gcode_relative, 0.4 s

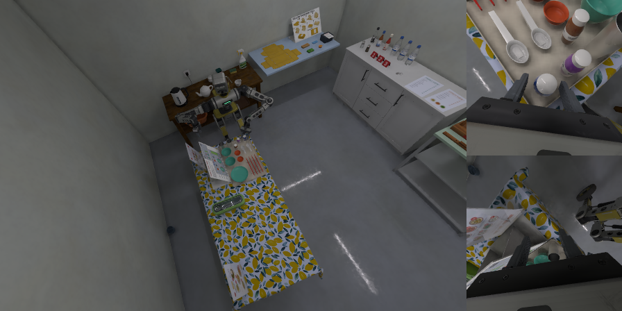R 270 -401 247, 8 -5 -100, -84 53 -9, 56. L 406 24 42, 40 -47 -79, -76 -64 0, 62. Base. Camera 1618 -343 1770, -52 8 -85, 40 90 -16

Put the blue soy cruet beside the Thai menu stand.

T2 G91 G1 X-0.1 Y-0.2 Z-0.4 A0.0 B0.0 C0.0 S7.2
